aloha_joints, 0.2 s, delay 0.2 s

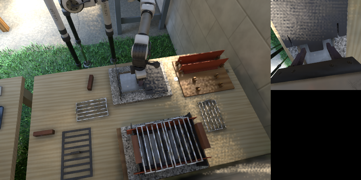R joints -92 94 95 113 90 84 -111, 613 274 55, 1 3 -100, 100 0 1, 70. Torso joints 626. Base. Camera 1037 148 824, -42 11 -90, 19 98 3
[-1.602, 1.638, 1.657, 1.968, 1.576, 1.473, -1.936, 0.64, 0.626, 0.000, 0.000, 0.000]

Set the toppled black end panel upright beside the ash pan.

[-1.600, 1.593, 1.681, 1.965, 1.629, 1.467, -1.940, 0.64, 0.633, 0.000, 0.000, 0.000]
